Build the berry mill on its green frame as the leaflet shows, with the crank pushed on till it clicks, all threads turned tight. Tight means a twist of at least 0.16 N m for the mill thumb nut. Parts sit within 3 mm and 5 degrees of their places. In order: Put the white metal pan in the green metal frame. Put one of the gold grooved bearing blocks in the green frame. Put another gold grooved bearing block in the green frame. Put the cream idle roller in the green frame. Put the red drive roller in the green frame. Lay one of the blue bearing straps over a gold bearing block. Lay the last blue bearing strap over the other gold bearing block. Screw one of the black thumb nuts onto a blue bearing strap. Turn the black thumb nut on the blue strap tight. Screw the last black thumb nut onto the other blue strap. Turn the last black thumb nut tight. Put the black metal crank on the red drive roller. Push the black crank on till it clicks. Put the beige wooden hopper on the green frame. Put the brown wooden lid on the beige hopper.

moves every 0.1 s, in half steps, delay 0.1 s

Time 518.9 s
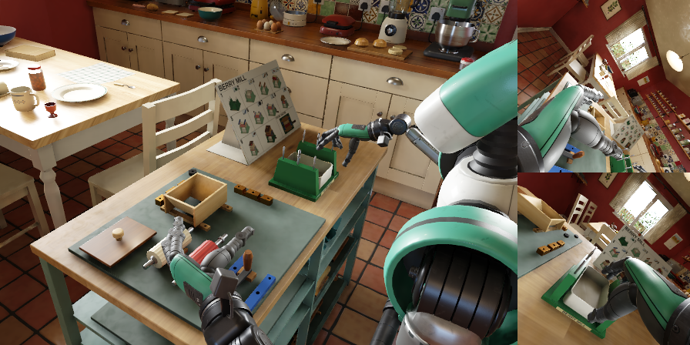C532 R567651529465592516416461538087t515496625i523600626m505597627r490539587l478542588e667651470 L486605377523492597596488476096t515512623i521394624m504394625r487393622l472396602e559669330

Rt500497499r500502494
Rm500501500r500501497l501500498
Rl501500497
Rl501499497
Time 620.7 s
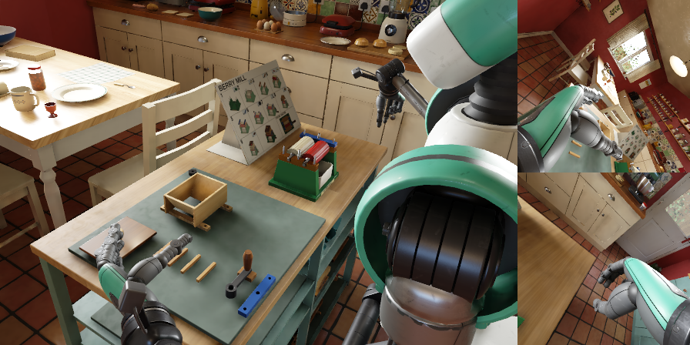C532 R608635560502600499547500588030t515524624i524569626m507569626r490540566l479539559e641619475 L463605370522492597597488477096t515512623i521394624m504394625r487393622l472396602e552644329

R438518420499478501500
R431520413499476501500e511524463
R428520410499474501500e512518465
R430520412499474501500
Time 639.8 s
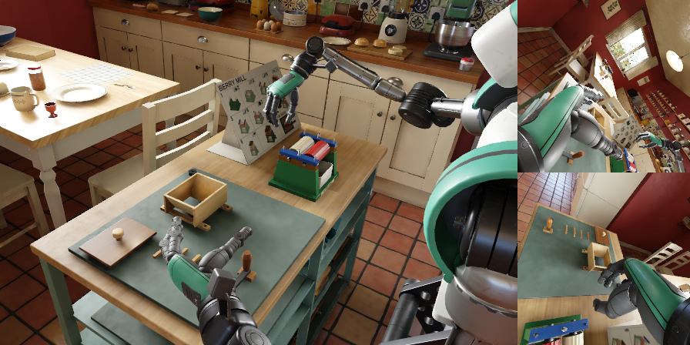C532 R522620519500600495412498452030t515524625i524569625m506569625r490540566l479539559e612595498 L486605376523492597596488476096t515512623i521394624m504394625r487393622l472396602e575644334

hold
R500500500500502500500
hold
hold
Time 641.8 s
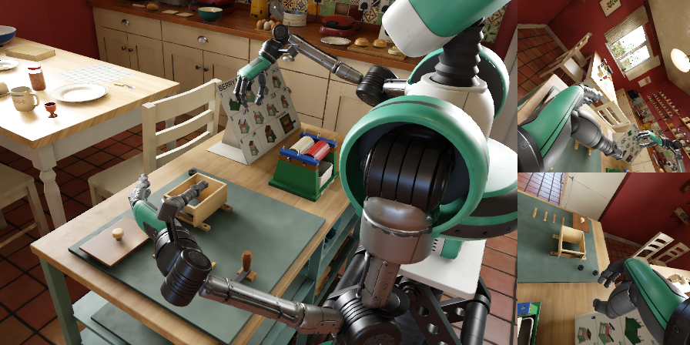C532 R500620550501600496411499454030t515524625i524569625m506569625r490540566l479539559e590595530 L465605407523492597596488476096t515512623i521394624m504394625r487393622l472396602e554644365

hold
hold
hold
hold
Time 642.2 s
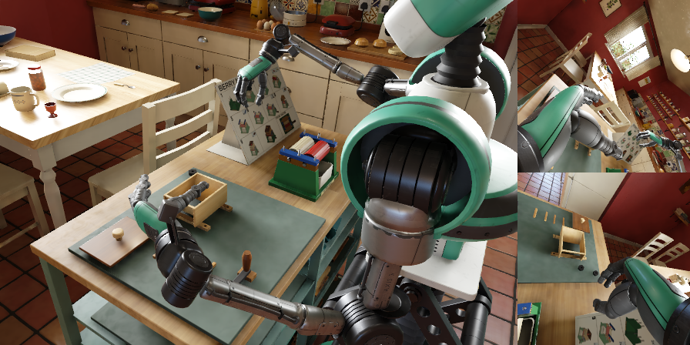C532 R500620550501600496411499454030t515524625i524569625m506569625r490540566l479539559e591595529 L465605407523492597596488476096t515512623i521394624m504394625r487393622l472396602e555644365

hold
hold
R500498500 L500498500
Re499508504 Le494512497
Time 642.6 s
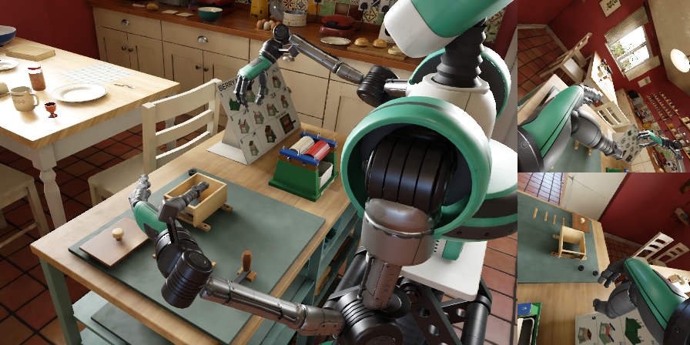C532 R501620550501600496411499454030t515524625i524569625m506569625r490540566l479539559e591595529 L465605407523492597596488476096t515512623i521394624m504394625r487393622l472396602e555644365

R500498500e497514506 L500498500e489520497
Re496522507 Le484530496
R500494500e494522509 Le483532495
R500496500e493526510 Le479536493
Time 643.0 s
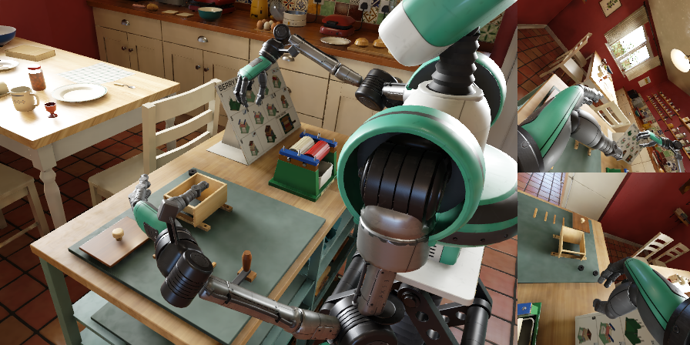C532 R501620550501600496411499454030t515524625i524569625m506569625r490540566l479539559e590598530 L465605407523492597596488476096t515512623i521394624m504394625r487393622l472396602e553648364

Re493528510 Le476540493
Re492530511 Le473542493
Re490532510 Le472542492
Re489530511 Le472542492
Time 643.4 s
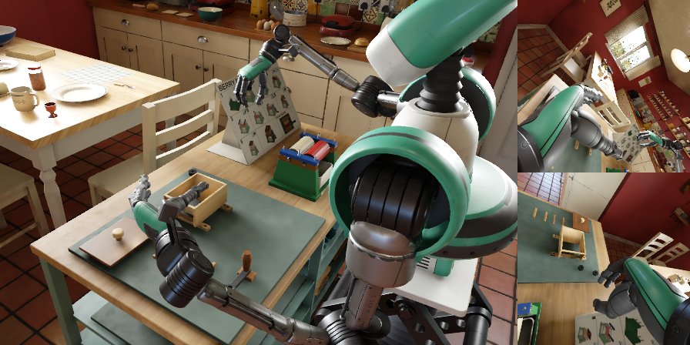C532 R501619550501600496411499454030t515524625i524569625m506569625r490540566l479539559e589604532 L465605407523492597596488476096t515512623i521394624m504394625r487393622l472396602e548656363

Re489530511 Le469540492
R501498499e490528510 L501500499e472538492
Re490524510 Le473532493
R500500500e490520507 L500500500e477526495
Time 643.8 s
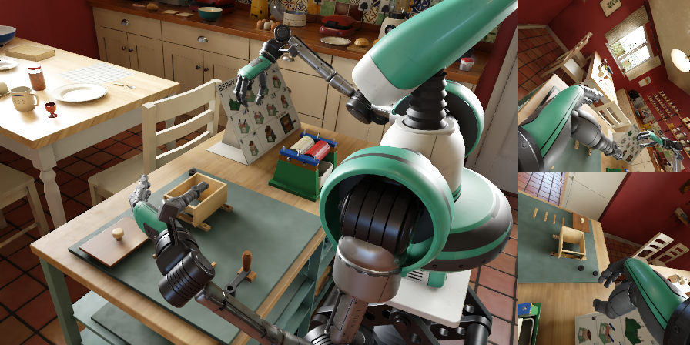C532 R501620550501600496411499454030t515524625i524569625m506569625r490540566l479539559e586610535 L465605407523492597596488476096t515512623i521394624m504394625r487393622l472396602e542664361

Re493516504 L500500500e483520495
Le491514497
hold
hold
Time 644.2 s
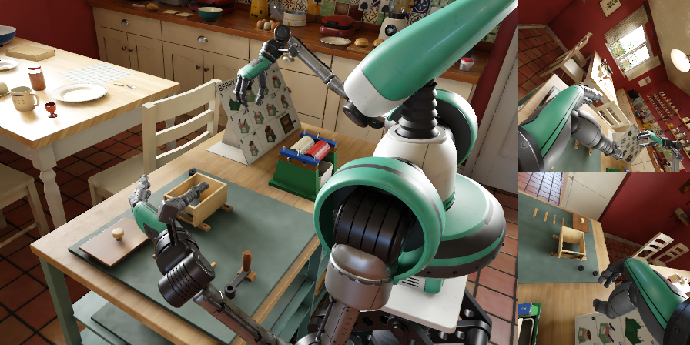C532 R500619550501600496411499454030t515524625i524569625m506569625r490540566l479539559e585613536 L465605407523492597596488476096t515512623i521394624m504394625r487393622l472396602e538668360

hold
hold
hold
R491510497t500498500i500502500m500502500
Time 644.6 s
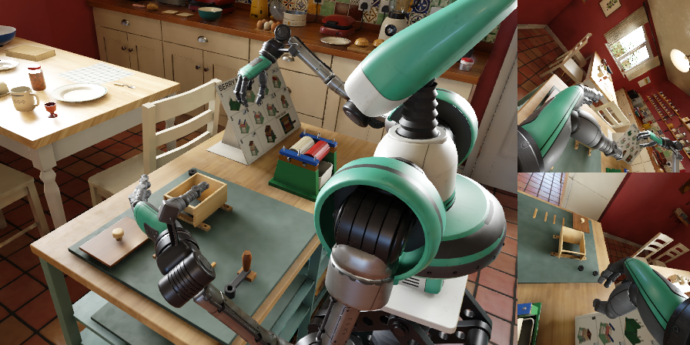C532 R501619550501600496411499454030t515524625i524569625m506569625r490540566l479539559e585613536 L465605407523492597596488476096t515512623i521394624m504394625r487393622l472396602e538668360

R480516495500504500500t500495500i500505500m500505500
R467514490500508500500
R456506488500514500500
R445498485500522500500
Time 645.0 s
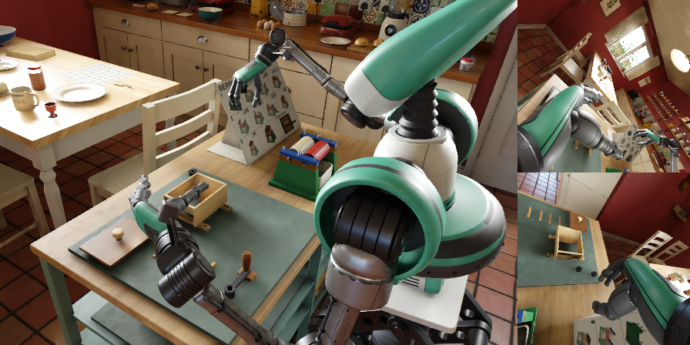C532 R494622548500600496409499459039t515520625i524574625m506574625r490540566l479539559e581614534 L465605407523492597596488476096t515512623i521394624m504394625r487393622l472396602e538668360

R440492481501528499500
R442494482501534499500
R445496485501538501500
R448502485501538501500
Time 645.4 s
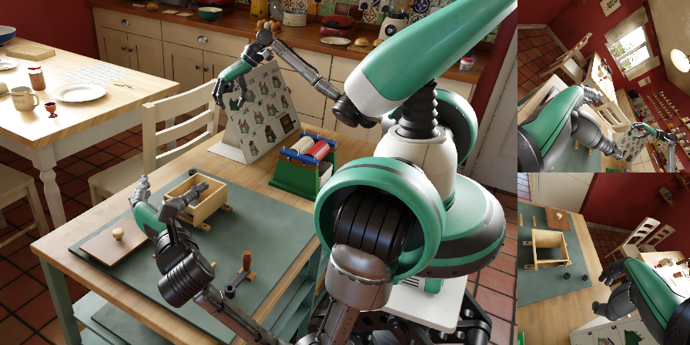C532 R484621545501600496403500478040t515519625i524574625m506574625r490540566l479539559e576612532 L465605407523492597596488476096t515512623i521394624m504394625r487393622l472396602e538668360

R452504486503538500500
R453512488501538499500
R456520488501538499500
R460534489501538499500
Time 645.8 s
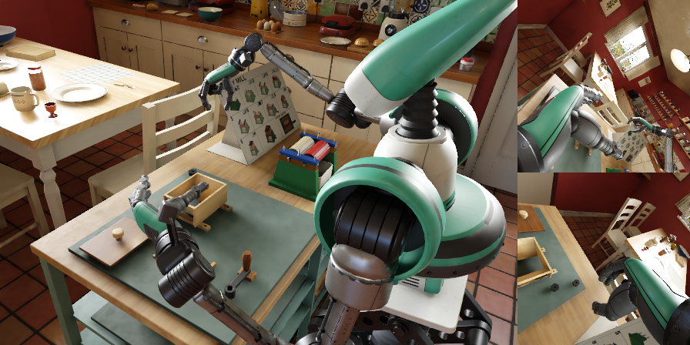C532 R473622543500600496400500505040t515519625i524574625m506574625r490540566l479539559e571612530 L465605407523492597596488476096t515512623i521394624m504394625r487393622l472396602e538668360

R460548489503538500500
R463562489503538500500
R465574490503538500500
R466588489501538499500
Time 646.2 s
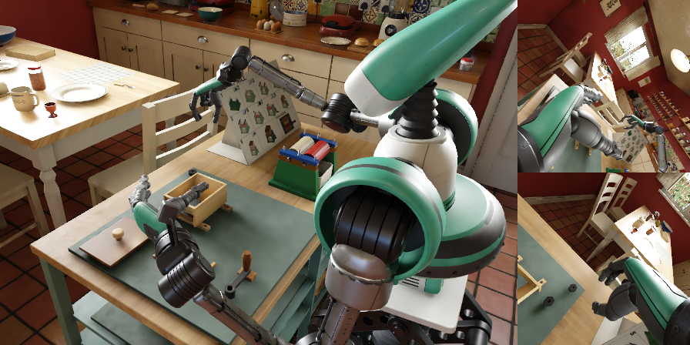C532 R465633540500600498405501532040t515519625i524574625m506574625r490540566l479539559e566615526 L465605407523492597596488476096t515512623i521394624m504394625r487393622l472396602e538668360

R467596490501538499500
R467604490503536500500
R470604490503534500500e478528471
R474598492501530501500e477522469
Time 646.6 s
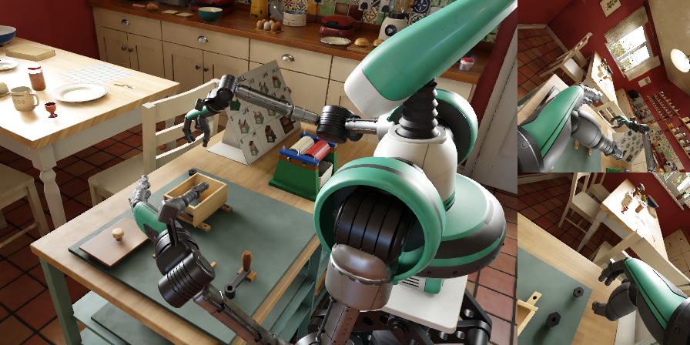C532 R458654538500600498417501556040t515519625i524574625m506574625r490540566l479539559e562622520 L465605407523492597596488476096t515512623i521394624m504394625r487393622l472396602e538668360

R480586495501526501500e477520469
R487562496503520500500
R491540497501512499500
R496518499
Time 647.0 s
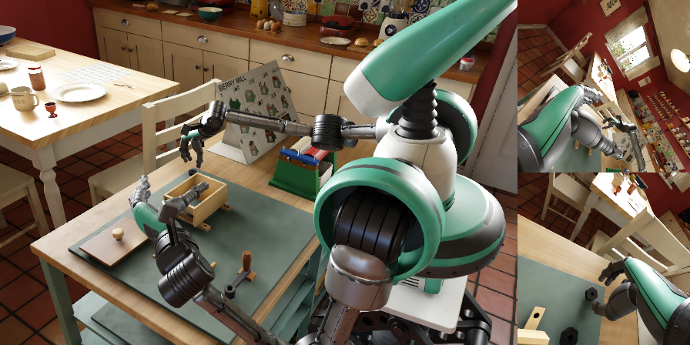C532 R454670537500600499428501569040t515519625i524574625m506574625r490540566l479539559e558626514 L465605407523492597596488476096t515512623i521394624m504394625r487393622l472396602e538669360

R500506500500502500500
hold
hold
hold
hold
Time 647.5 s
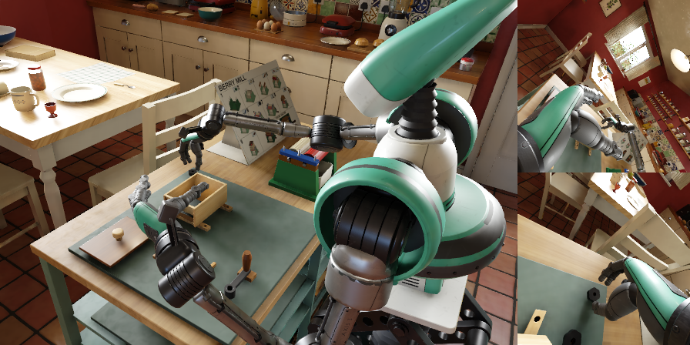C532 R454671537501600499429501570040t515519625i524574625m506574625r490540566l479539559e557626513 L465605407523492597596488476096t515512623i521394624m504394625r487393622l472396602e538669360

R500506500
R500514500
R500524500501498501500
R500528500
R500526500
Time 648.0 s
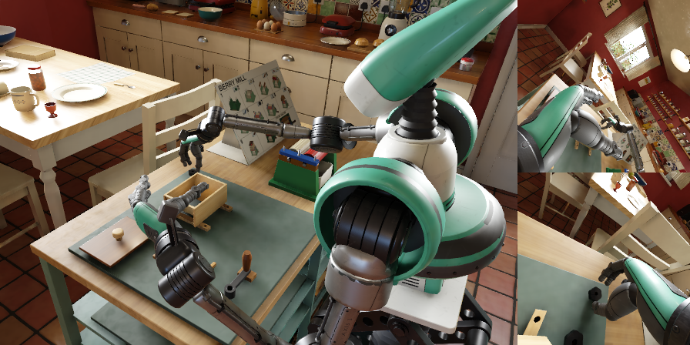C532 R454674537500600499429501570040t515519625i524574625m506574625r490540566l479539559e557627512 L465605407523492597596488476096t515512623i521394624m504394625r487393622l472396602e538669360

R499518499
R500510500
hold
hold
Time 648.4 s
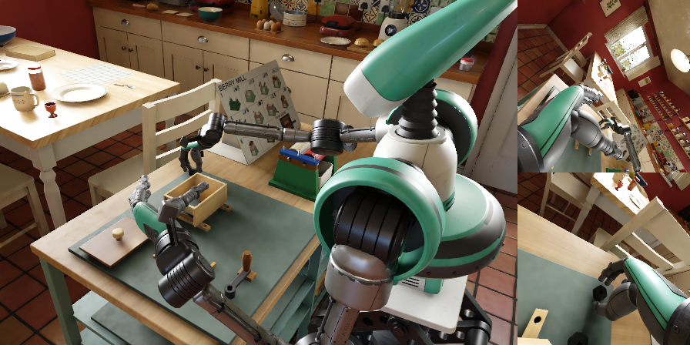C532 R454678537500600500428500570040t515519625i524574625m506574625r490540566l479539559e557628511 L465605407523492597596488476096t515512623i521394624m504394625r487393622l472396602e538669360

Rt500505500i500497500m500498500
Rt500507500i500495500m500495500
Ri500495500 L500500500
Rt500506500i500495500m500495500
Rt500505500i500495500m500495500
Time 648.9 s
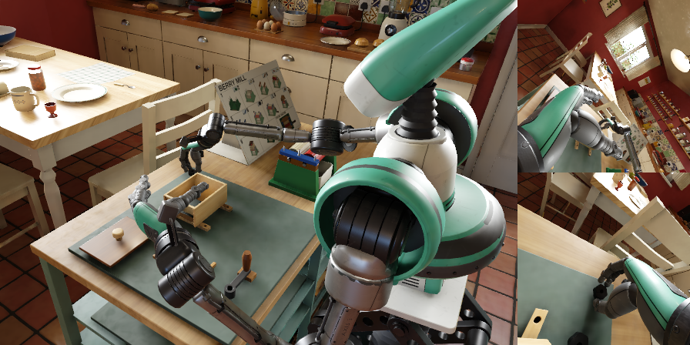C532 R454678537500600500428500570030t515525625i524570625m506570625r490540566l479539559e557628511 L465605407523492597596488476096t515512623i521394624m504394625r487393622l472396602e538669360

Rt500505500i500495500m500495500
Rt500501500i500499500m501500500
Rt501508498i499497499m500498499r500500499
Rt501515496i499494498m500495498r500500497l500500498
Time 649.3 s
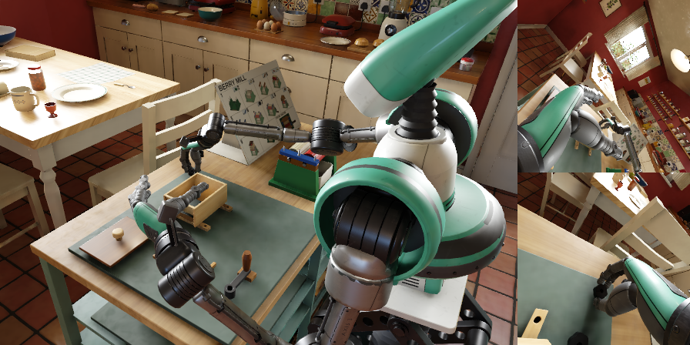C532 R454678537500600500428500570025t515527625i524567626m506567626r490540566l479539559e557628511 L465605407523492597596488476096t515512623i521394624m504394625r487393622l472396602e538669360

Rt502518494i499491498m499492497l501500497
R500498500r500500497
R500490500t502517495i498490498m500491497r500500497l501501497
R500480500i498489497
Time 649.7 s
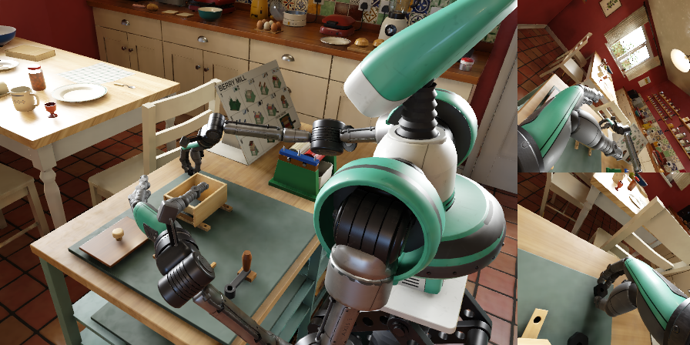C532 R454678537500600500428500570022t515530624i525567626m506567625r490540563l479539557e557628511 L465605407523492597596488476096t515512623i521394624m504394625r487393622l472396602e538669360

R500466500t501516495r500500497l500500498
R500456500r500501497l500500498
R500458500
R501470499t501517495r500501497l500501498
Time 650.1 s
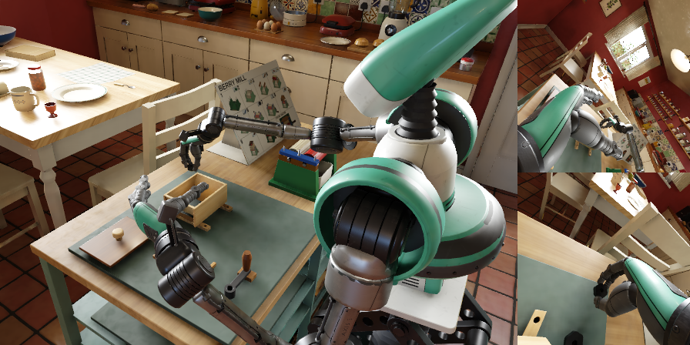C532 R454672537500600500428500570022t515529624i524567626m506566625r490540560l479540554e557627512 L465605407523492597596488476096t515512623i521394624m504394625r487393622l472396602e538669360

R501486499
hold
Rr500501499l500501499
hold
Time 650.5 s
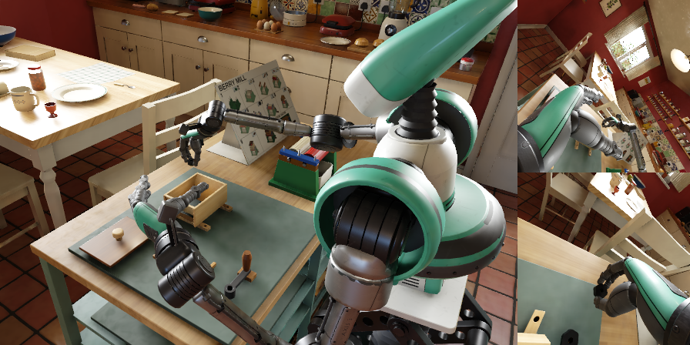C532 R454668537500600500428500570022t515529624i524567626m506566625r490542557l478541552e557625513 L465605407523492597596488476096t515512623i521394624m504394625r487393622l472396602e538669360

R500498500
R506490500500496500500
R513480498500492500500
R524464498500482500500
R534454497497474500500
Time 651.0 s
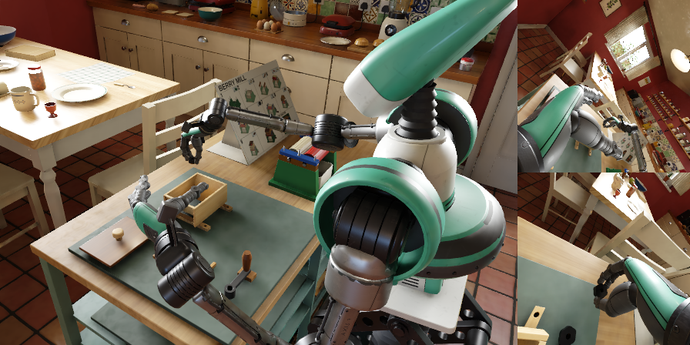C532 R456664537500600500424500565022t515529624i524567626m506566625r490542556l478542551e560626516 L465605407523492597596488476096t515512623i521394624m504394625r487393622l472396602e538669360

R542450497497468500500e549498545
R548454497497464500500e553496543
R549462495500462500500
R548470494499460501500
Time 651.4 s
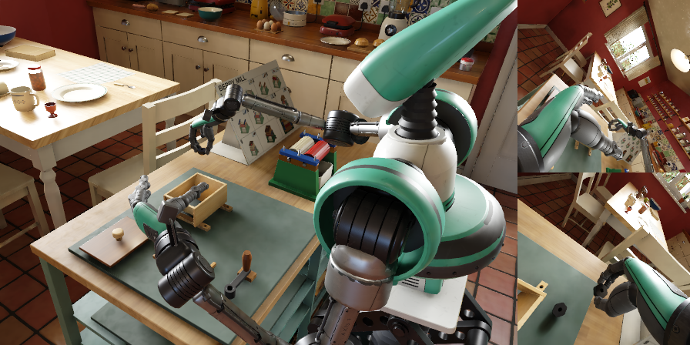C532 R464656536500600499412500547022t515529624i524567626m506566625r490542556l478542551e568626523 L465605407523492597596488476096t515512623i521394624m504394625r487393622l472396602e538669360

R548474494497460500500
R548470494497462500500
R549464495497462500500
R549458495497462500500
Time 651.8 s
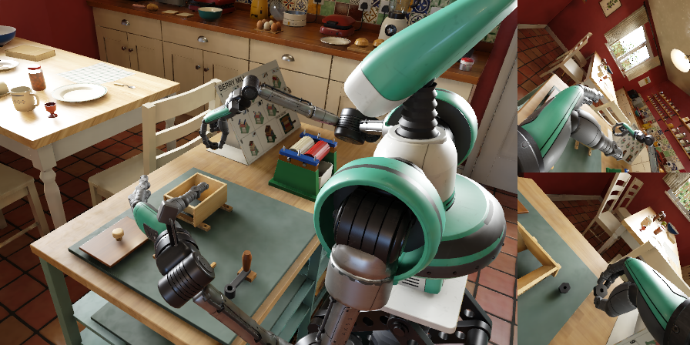C532 R474650535499600498402500521022t515529624i524567626m506566625r490542556l478542551e578626529 L465605407523492597596488476096t515512623i521394624m504394625r487393622l472396602e538669360

R549456495499462499500
R548456494499462499500
R548456494497462500500
R548456494497462500500
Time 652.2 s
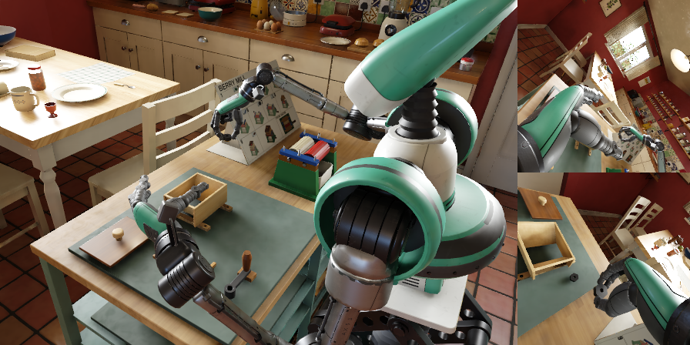C532 R484641533500600498400500494022t515529624i524567626m506566625r490542556l478542551e585624532 L465605407523492597596488476096t515512623i521394624m504394625r487393622l472396602e538669360

R549456495497462500500
R549456495499462499500
R548456494499462499500
R548456494497462500500
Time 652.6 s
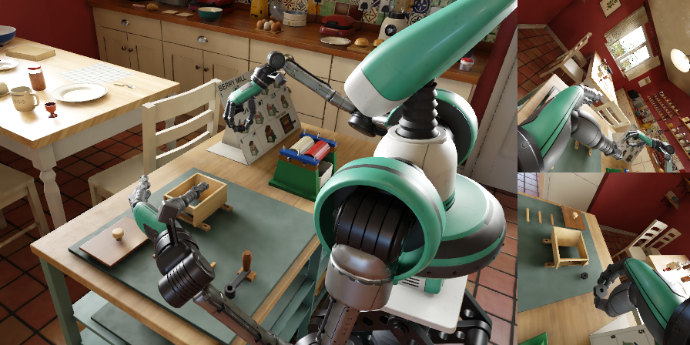C532 R495632532500600497406500467022t515529624i524567626m506566625r490542556l478542551e590621535 L465605407523492597596488476096t515512623i521394624m504394625r487393622l472396602e538669360

R544460495497466500500
R540466497499470499500
R528474497499478499500
R518484498500486500500
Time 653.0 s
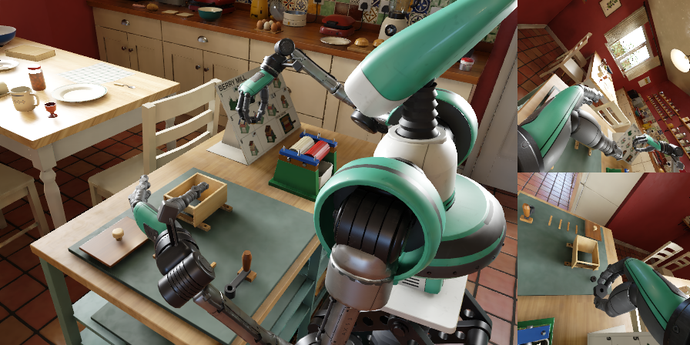C532 R504624531501600497416499446022t515529624i524567626m506566625r490542556l478542551e592619536 L465605407523492597596488476096t515512623i521394624m504394625r487393622l472396602e538669360

R508492500500492500500
hold
R500498500499500499500
hold
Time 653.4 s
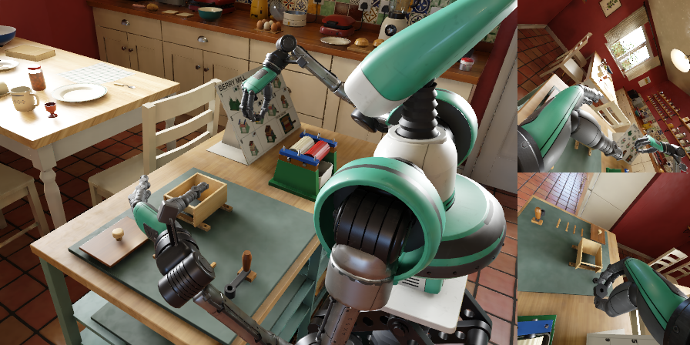C532 R505623531501600497419499442022t515529624i524567626m506566625r490542556l478542551e592618537 L465605407523492597596488476096t515512623i521394624m504394625r487393622l472396602e538669360

R499500499
R499502499e507492501 L500502500
R500502500e508488500
Re510486496 Le517484505
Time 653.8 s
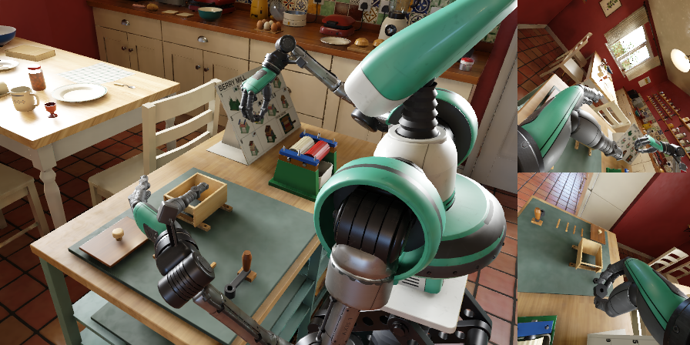C532 R505623531502600496418499442022t515529624i524567626m506566625r490542556l478542551e593616537 L465605407523492597596488476096t515512623i521394624m504394625r487393622l472396602e539668360

Re510484493 Le521478507
R500502500e513478493 Le527470507
Re514474491 Le531466508
Re515470490 Le533462510
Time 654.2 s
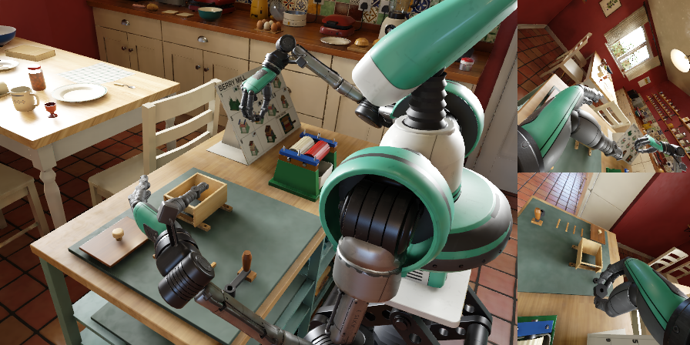C532 R505623531501600496418499442022t515529624i524567626m506566625r490542556l478542551e594614536 L465605407523492597596488476096t515512623i521394624m504394625r487393622l472396602e542664361

Re514470489 Le531458508
Re514470489 L500500500e531458508
Re511468489 Le528458508
R500500500e511470489 L500500500e526458508
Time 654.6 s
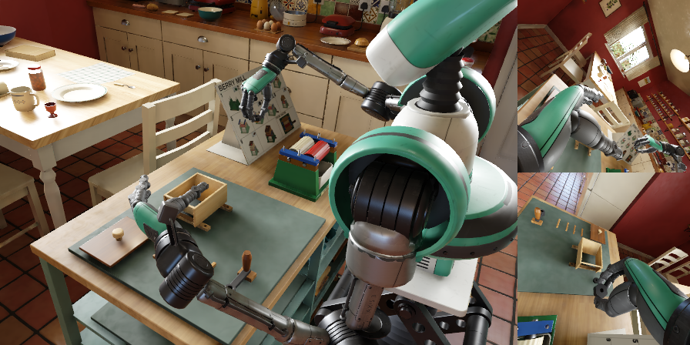C532 R505623531501600496418499442022t515529624i524567626m506566625r490542556l478542551e597607533 L465605407523491597596488476096t515512623i521394624m504394625r487393622l472396602e548656363

Re510472490 L500500500e523462505
Re508476491 Le518466504
Re507480493 L500500500e514472503
R500498500e506484494 L500498500e511478503
